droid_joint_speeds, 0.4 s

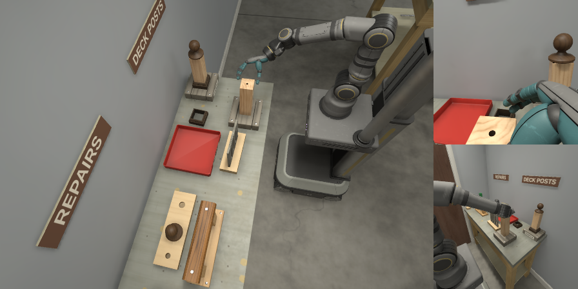R joints 8 -8 -4 125 73 42 -34, 473 70 1038, 13 76 -64, 99 -17 0, 72, tips 11 -1 104, 18 83 106, 4 83 106. Torso joints 473. Base. Camera 388 792 1879, 16 -42 -89, -97 -21 -8

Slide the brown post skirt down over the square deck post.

[-0.04, 0.29, 0.12, -0.62, -0.37, -0.04, 0.57, 0.05, 0.000, 0.000, 0.000, -0.001, -0.004, 0.001, -0.001, -0.009, -0.001, 0.000, 0.000, 0.000, 0.000]
